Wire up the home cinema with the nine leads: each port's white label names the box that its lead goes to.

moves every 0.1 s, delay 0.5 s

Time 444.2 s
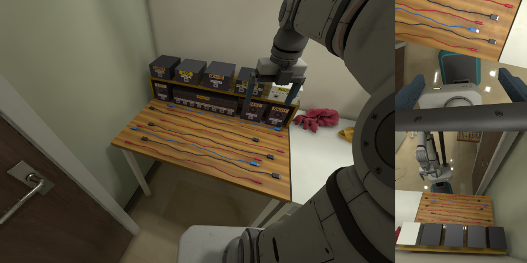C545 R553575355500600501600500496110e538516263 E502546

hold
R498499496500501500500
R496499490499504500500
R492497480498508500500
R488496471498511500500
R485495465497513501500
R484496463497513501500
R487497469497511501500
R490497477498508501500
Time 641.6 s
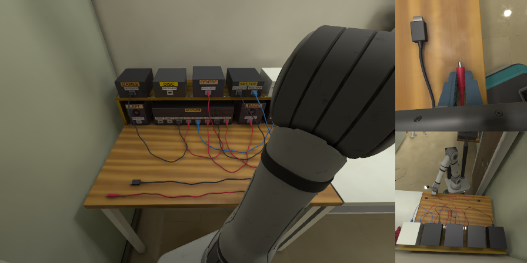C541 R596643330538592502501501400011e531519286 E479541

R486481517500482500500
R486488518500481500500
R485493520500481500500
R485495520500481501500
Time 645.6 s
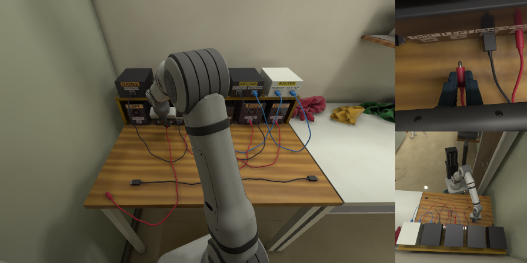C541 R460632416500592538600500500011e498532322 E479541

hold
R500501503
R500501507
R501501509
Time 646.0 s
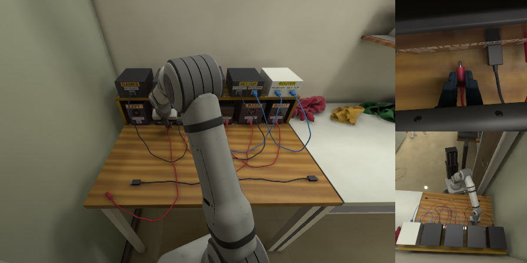C541 R460637421499592538600500501011e496536327 E479541

R500500509
R500499508
R500499507
R500499507
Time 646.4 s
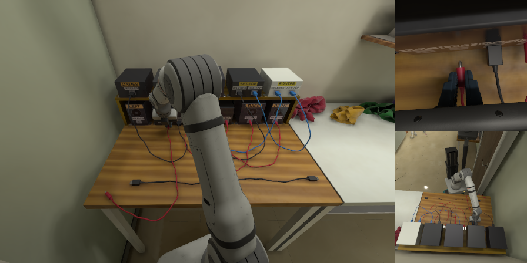C541 R460637422499592538600500501011e496536328 E479541

R500500507
R500500510
R500500512
R500500512502499501500
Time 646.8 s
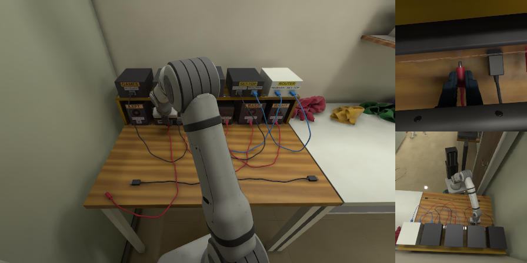C541 R460637425500592538600500501011e496538330 E479541

hold
R500499505
R500499501
R500499498
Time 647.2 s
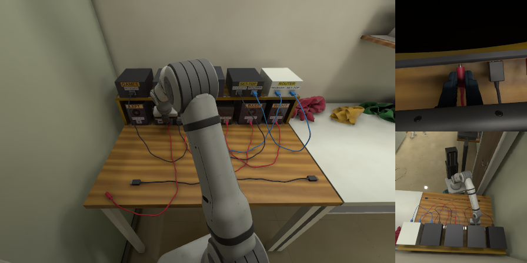C541 R460637427500593537600500501011e495539332 E479541

R500499496
hold
hold
R500499499
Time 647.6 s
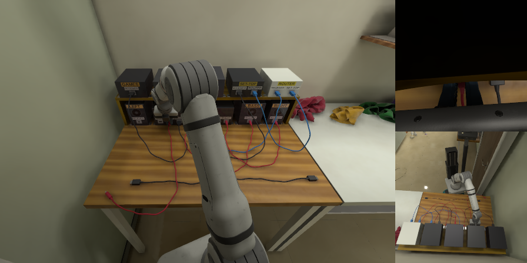C541 R460637429499593537600501501011e496539333 E479541

R500499501499500500514
hold
hold
R500499501
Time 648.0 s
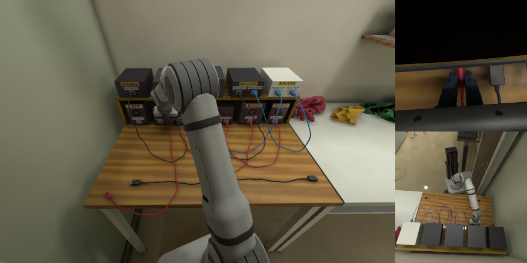C541 R460637428499592539600501501011e496539331 E479541

hold
hold
hold
hold
